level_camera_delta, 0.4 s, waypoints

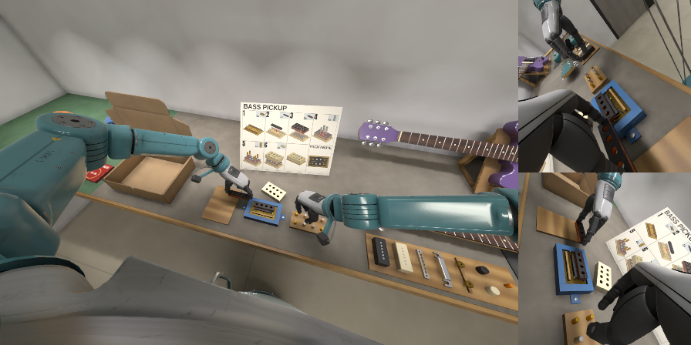R 144 522 253, 0 100 0, -49 0 87, 12, tips 15 28 124, 16 65 125, 6 44 74. L -75 567 364, 0 100 0, -96 0 27, 58, tips 15 5 125, 16 -91 126, 6 -45 63. Base. Head 16 50. Camera 1455, 0 77 64, 100 0 0

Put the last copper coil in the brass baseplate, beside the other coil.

R500500500500500500501t500500500i499500500m500500500 L575501452500500500485t500485502i501515500m500500499 B500500500 E499500
